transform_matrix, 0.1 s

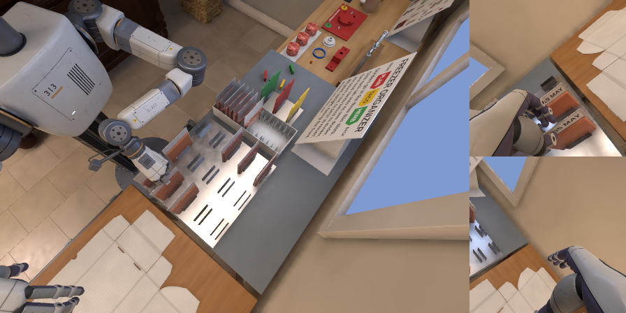R 450 -401 465, 0 0 -100, 100 0 0, 96, tips 15 -12 123, 21 106 124, 4 106 125, -13 107 122, -28 104 102. L 420 -126 176, 0 0 -100, -95 32 0, 14, tips 15 -32 124, 24 -61 125, 6 -61 125, -10 -40 66, -21 -39 59. Base. Camera 730 -208 906, -12 33 -94, 93 37 1
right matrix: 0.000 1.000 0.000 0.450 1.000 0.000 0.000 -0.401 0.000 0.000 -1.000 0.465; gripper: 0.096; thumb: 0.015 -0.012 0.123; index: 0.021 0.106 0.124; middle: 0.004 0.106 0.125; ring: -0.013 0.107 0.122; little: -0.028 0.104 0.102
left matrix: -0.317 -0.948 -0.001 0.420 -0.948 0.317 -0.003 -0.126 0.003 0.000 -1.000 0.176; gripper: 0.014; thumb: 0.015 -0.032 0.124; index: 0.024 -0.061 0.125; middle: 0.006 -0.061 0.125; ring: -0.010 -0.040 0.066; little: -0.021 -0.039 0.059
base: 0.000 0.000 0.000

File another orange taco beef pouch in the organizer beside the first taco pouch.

left matrix: -0.323 -0.946 -0.001 0.418 -0.946 0.323 -0.004 -0.126 0.004 -0.001 -1.000 0.155; gripper: 0.006; thumb: 0.015 -0.035 0.124; index: 0.024 -0.056 0.125; middle: 0.006 -0.057 0.125
